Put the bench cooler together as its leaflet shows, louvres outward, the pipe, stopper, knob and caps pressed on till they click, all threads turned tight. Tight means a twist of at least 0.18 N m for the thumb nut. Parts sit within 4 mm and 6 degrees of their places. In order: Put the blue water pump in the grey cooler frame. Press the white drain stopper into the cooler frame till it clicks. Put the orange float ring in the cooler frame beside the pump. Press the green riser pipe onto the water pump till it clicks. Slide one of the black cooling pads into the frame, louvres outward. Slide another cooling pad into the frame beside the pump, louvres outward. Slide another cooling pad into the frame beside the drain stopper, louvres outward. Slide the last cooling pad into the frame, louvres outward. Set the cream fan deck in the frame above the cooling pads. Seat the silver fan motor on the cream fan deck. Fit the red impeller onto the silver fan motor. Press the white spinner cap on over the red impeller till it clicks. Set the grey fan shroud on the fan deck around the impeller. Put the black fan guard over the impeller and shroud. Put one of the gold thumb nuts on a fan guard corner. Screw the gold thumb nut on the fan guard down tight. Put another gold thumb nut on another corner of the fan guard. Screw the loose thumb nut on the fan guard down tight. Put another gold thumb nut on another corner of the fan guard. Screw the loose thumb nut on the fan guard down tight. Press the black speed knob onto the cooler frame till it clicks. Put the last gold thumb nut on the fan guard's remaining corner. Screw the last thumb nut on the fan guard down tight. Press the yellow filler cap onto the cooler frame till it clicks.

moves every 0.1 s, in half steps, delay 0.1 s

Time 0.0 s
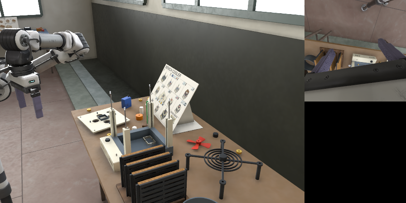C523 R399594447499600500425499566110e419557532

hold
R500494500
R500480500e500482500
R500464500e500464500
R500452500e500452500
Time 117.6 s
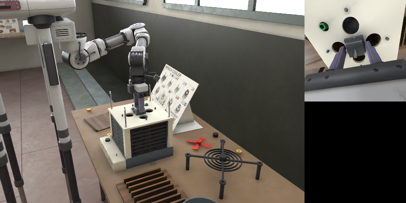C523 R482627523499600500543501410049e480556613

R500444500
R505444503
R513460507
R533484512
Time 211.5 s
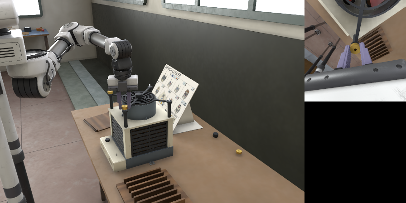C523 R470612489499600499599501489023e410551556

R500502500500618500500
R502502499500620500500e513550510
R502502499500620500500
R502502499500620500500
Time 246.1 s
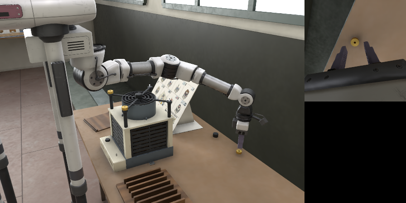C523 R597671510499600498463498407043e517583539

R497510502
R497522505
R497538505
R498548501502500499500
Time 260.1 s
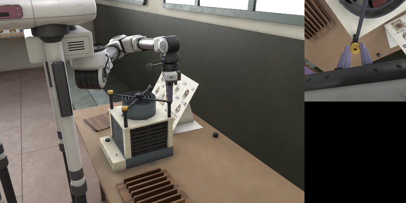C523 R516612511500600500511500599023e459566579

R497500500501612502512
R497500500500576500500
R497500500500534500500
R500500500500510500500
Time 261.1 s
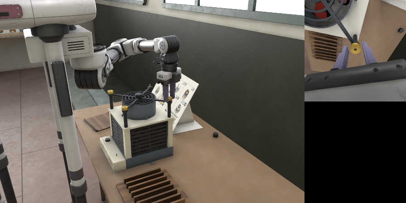C523 R516612511500600499562500578035e461571580

R500500500500406500500
R500500500500384500500
R500500500500382500500
R498500501500380500500e486452496
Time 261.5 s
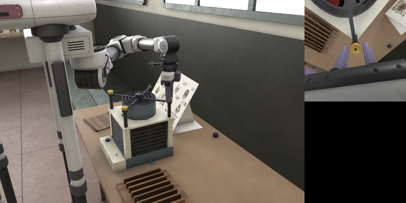C523 R516612510500600500505500600035e459564579

R500500500500380500500
R500498500500382500500
R500498500499382498500
R500500500499382498500
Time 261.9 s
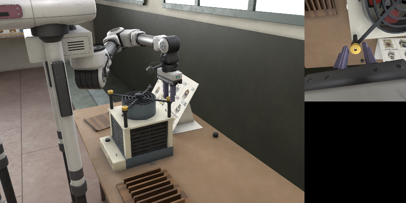C523 R516612510499600500429499570035e456554578

R500500500500382500500
R500500500500382500500
R500500500500382500500e493480495
R499500498499382498500e496492498
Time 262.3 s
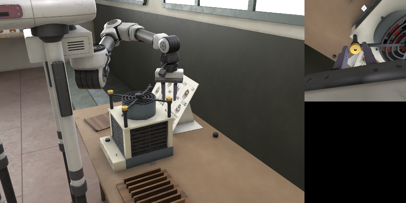C523 R516612511499600500400499493035e454546576

R500500500499382498500e500508503
R500500500500380500500e498500501
R500500500500380500500e502508503
R500500500500382500500e499496498
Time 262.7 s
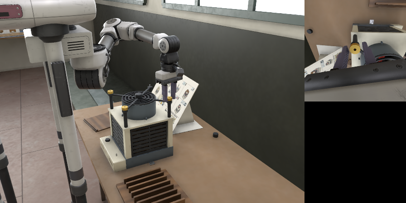C523 R516612510499600500439499421035e454547576

R499500498500382500500e500504503
R500500500500382500500e499496498
R500500500500382500500e501506502
R500500500500380500500e498492497
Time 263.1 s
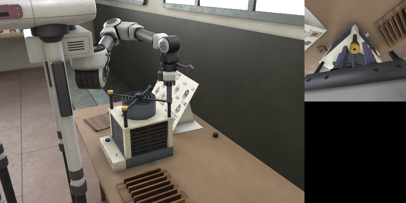C523 R516612510499600499517500402035e454547576

R499500498500380500500e501502502
R500500500500382500500e499492498
R500500500500382500500e501506502
R500500500501382502500e500494500
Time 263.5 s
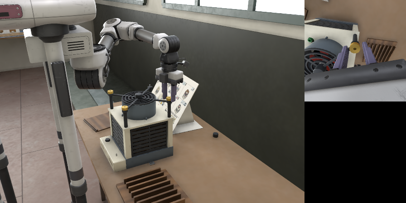C523 R516612510499600499585500447035e454547576

R500500500500388500479
R500500500502424499500
R500500500502472499500
R500500500500538500500
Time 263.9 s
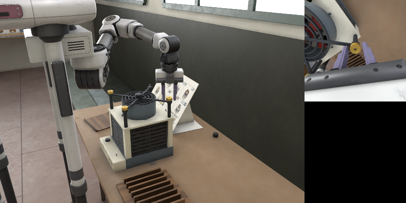C523 R515612510500600500600500509030e453542574

R498500501500588503500e511548517
R498500501498614501500
R500500500500618500500
R500500500500618500500
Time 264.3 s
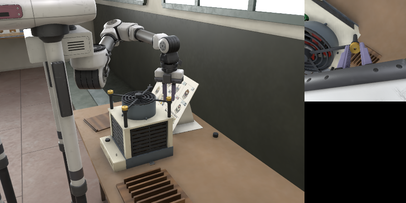C523 R515612510499600499587500451023e455552577

R500500500500620500500
R500500500500620500500
R500500500500618500500e515548506
R502500499500618500500
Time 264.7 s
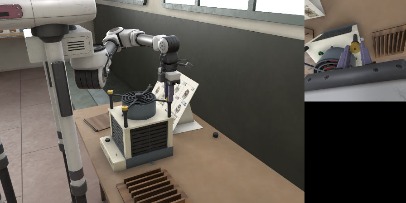C523 R515612511500600500522500402023e457561579

R502500499500620500500
R502500499500620500500e507512499
R502500499500618500500e504502499
R500500497500618500500e504506499
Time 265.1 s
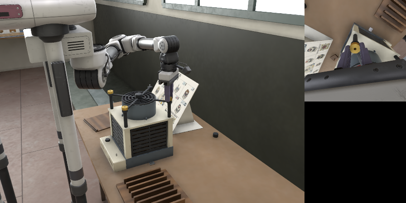C523 R515612511500600500442500419023e459566580

R502500496500618500500e502494499
R502500496500620500500
R500500497500620500500e502494499
R499500496500620500500e500492500
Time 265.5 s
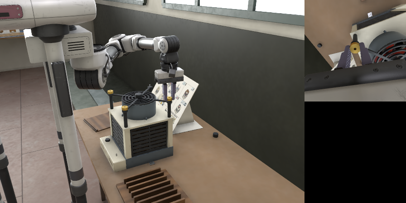C523 R516612511500600500401500489023e459567580

R499500496500618500500
R499500496500618500500e503500500
R499500496500620503500e503498500
R498500497500620503500e504502499
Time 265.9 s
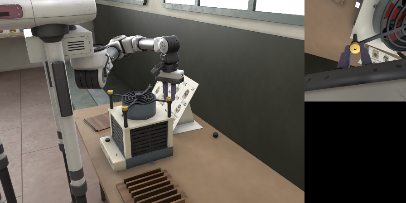C523 R516612511500600500425500567023e459566580

R498500497501620502500e500492500
R498500497501618502500
R496500498501618502500
R496500498501620502500
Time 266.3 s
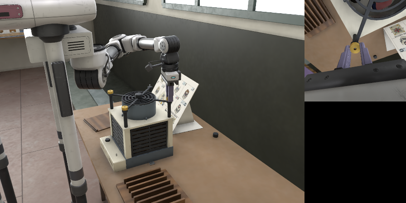C523 R516612511500600500500500600023e460569580

R496500498501612502512
R496500498501576502500
R497500500501536502500
hold
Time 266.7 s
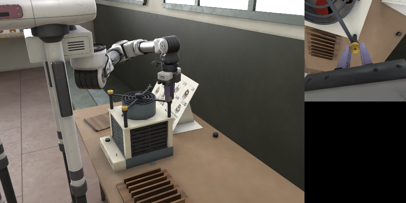C523 R516612510500600500561500579023e462574579

hold
hold
hold
hold
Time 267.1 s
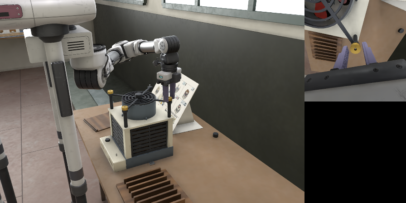C523 R516612511500600500562500578035e462574579

hold
R500500500500454500500
R500500500500406500500e488466501
R500500500500382500500
R500500500500382500500
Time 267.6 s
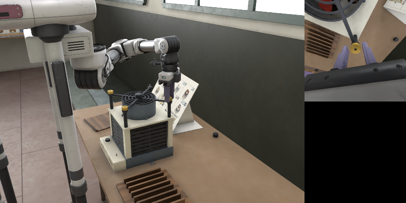C523 R516612511499600500525500597035e460568579

R500500500499382498500
R500500500499382498500
R499500498500382500500
R500500500500382500500
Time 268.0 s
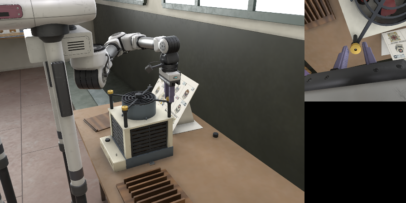C523 R516612510500600500445500584035e458560579

R500500500500380500500
R498500501500380500500e484448490
R500498500500382500500
R500498500499382498500
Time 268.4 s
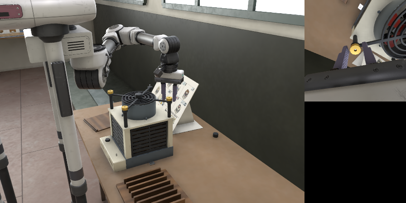C523 R515612510499600500401499514035e455550577

R500500500499382498500e495486497
R500500500500382500500
R500500500500382500500e503502500
R500500500500380500500e499498498
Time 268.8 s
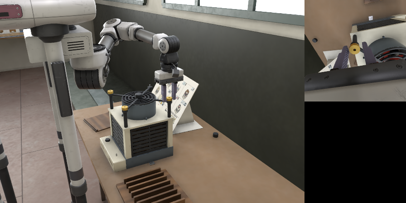C523 R516612510499600500423499436035e454546576

R499500498500382500500e501510504
R500500500500382500500e500496500
R500500500500382500500e501506502
R500500500500380500500e499498498
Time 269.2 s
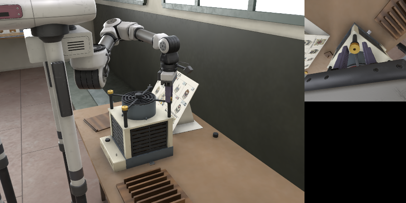C523 R516612510499600499496499400035e454547576

R500500500500380500500e501506502
R500500500502382499500e500496500
R500500500500382500500e504506502
R500500500500382500500e502498499
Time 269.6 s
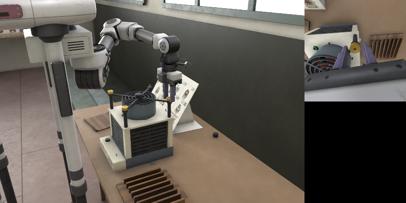C523 R515612510500600500572500431035e454547576

R500500500500380500500e500496497
R500500500501388502479e503498500
R500500500500424500500
R500500500500474500500
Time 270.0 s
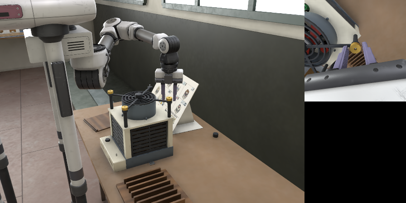C523 R516612510499600499600501504035e454547576

R498502501500538500500
R497500500500588500500
R497500500500614500500e513552513
R500500500500620500500
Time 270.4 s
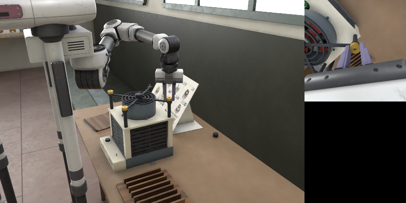C523 R516612510500600499596500471023e455552577

R500500500500622500500
R500500500500620500500
R500500500500618500500e515546506
R500500500500618500500
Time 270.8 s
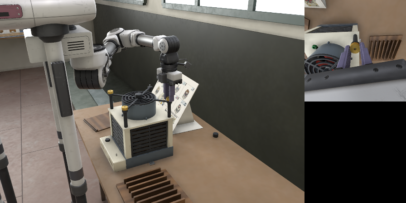C523 R515612510500600499542500409023e458562579

R502500499500620500500
R502500499500620500500e504504499
R500500497500618500500
R500500497500618500500e504504499
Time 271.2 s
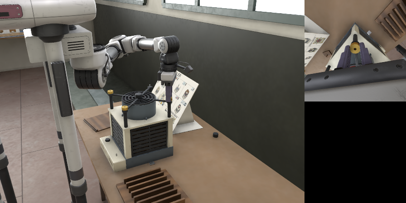C523 R515612511500600500460499408023e459566580

R500500497500620500500e502496499
R500500497500620500500
R500500497500618500500e502494499
R499500496500618500500e502494499
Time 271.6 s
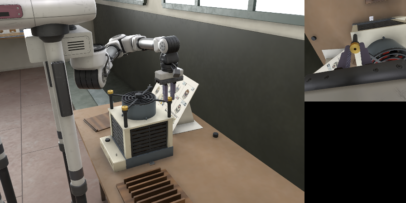C523 R516612511500600500405500469023e459567580

R499500496500620500500e504502499
R499500496500620500500e502494499
R499500496498620501500
R498500497500618503500e504504499
